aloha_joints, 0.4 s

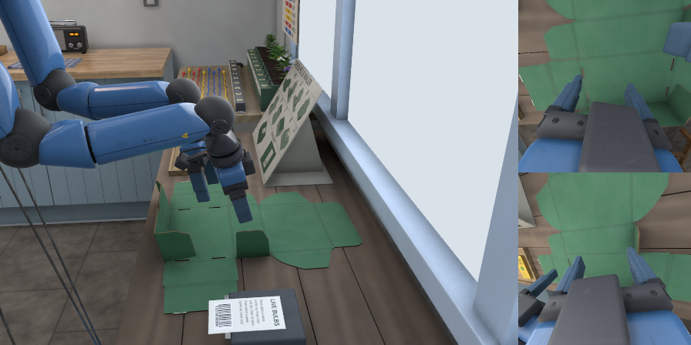R joints -11 16 81 15 -82 7, 579 -63 969, 22 30 -93, 10 -95 -28, 80. L joints -21 9 89 -2 -87 7, 508 61 945, 19 -3 -98, -25 -97 -2, 80. Torso joints 845. Base. Camera 535 -982 1447, 8 91 -41, 100 -9 -1
[-0.367, 0.154, 1.561, -0.043, -1.523, 0.114, 0.85, -0.191, 0.286, 1.420, 0.256, -1.427, 0.125, 0.85, 0.845, 0.000, 0.000, 0.000]

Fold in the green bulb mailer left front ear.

[-0.291, 0.028, 1.788, 0.031, -1.607, -0.461, 0.85, -0.325, 0.236, 1.496, 0.049, -1.511, 0.287, 0.85, 0.845, 0.000, 0.000, 0.000]
